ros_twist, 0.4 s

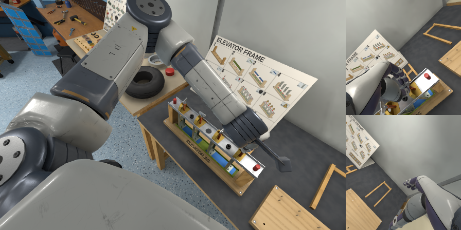R 392 -471 556, 0 0 -100, 100 0 0, 96, tips 15 -12 123, 21 106 124, 4 106 125, -13 107 122, -28 104 102. L 444 -41 229, 0 0 -100, -91 40 0, 13, tips 15 -33 124, 24 -60 126, 6 -61 126, -10 -40 66, -21 -39 59. Base. Camera 112 41 704, 51 34 -79, 56 -83 0

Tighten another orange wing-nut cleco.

right_twist: {linear: {x: 0.000, y: 0.000, z: 0.000}, angular: {x: 0.00, y: 0.00, z: 0.00}}
right_gripper: {position: 0.096}
right_thumb: {thumb_x: 0.000, thumb_y: 0.000, thumb_z: 0.000}
right_index: {index_x: 0.000, index_y: 0.000, index_z: 0.000}
right_middle: {middle_x: 0.000, middle_y: 0.000, middle_z: 0.000}
right_ring: {ring_x: 0.000, ring_y: 0.000, ring_z: 0.000}
right_little: {little_x: 0.000, little_y: 0.000, little_z: 0.000}
left_twist: {linear: {x: -0.001, y: 0.000, z: -0.003}, angular: {x: 0.00, y: 0.01, z: -1.03}}
left_gripper: {position: 0.000}
left_thumb: {thumb_x: 0.003, thumb_y: -0.039, thumb_z: -0.012}
left_index: {index_x: -0.002, index_y: 0.021, index_z: -0.007}
left_middle: {middle_x: 0.000, middle_y: 0.022, middle_z: -0.007}
left_ring: {ring_x: 0.000, ring_y: 0.000, ring_z: -0.005}
left_little: {little_x: -0.001, little_y: 0.000, little_z: -0.005}
cmd_vel: {linear: {x: 0.000, y: 0.000}, angular: {z: 0.000}}
